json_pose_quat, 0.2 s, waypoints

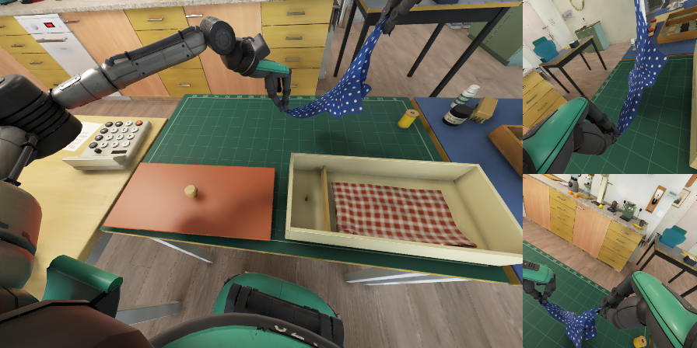R 620 -76 301, 0 28 -96, 97 25 7, 0, tips 16 41 125, 25 48 125, 6 47 125, -10 43 56, -22 42 51. L 604 102 122, -9 -24 -97, -83 56 -7, 0, tips 13 -43 124, 22 -49 125, 6 -48 126, -11 -43 56, -22 -42 51. Base. Camera 187 24 421, 52 21 -83, 27 -96 -7
{"right": {"position": [0.620, -0.076, 0.301], "rotation": [0.087, -0.603, -0.785, -0.110], "gripper": 0.000, "thumb": [0.016, 0.041, 0.125], "index": [0.025, 0.048, 0.125], "middle": [0.006, 0.047, 0.125], "ring": [-0.010, 0.043, 0.056], "little": [-0.022, 0.042, 0.051]}, "left": {"position": [0.604, 0.102, 0.122], "rotation": [0.095, 0.462, -0.878, 0.088], "gripper": 0.000, "thumb": [0.013, -0.043, 0.124], "index": [0.022, -0.049, 0.125], "middle": [0.006, -0.048, 0.126], "ring": [-0.011, -0.043, 0.056], "little": [-0.022, -0.042, 0.051]}, "base": [0.000, 0.000, 0.000]}

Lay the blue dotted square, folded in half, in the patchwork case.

{"right": {"position": [0.619, -0.055, 0.321], "rotation": [0.086, -0.602, -0.785, -0.119], "thumb": [0.017, 0.064, 0.114], "index": [0.020, 0.037, 0.120], "middle": [0.005, 0.037, 0.119], "little": [-0.021, 0.042, 0.051]}, "left": {"position": [0.605, 0.092, 0.087], "rotation": [0.126, 0.498, -0.851, 0.111], "thumb": [0.018, -0.068, 0.112], "index": [0.019, -0.035, 0.119], "middle": [0.004, -0.035, 0.118], "ring": [-0.010, -0.043, 0.056]}}
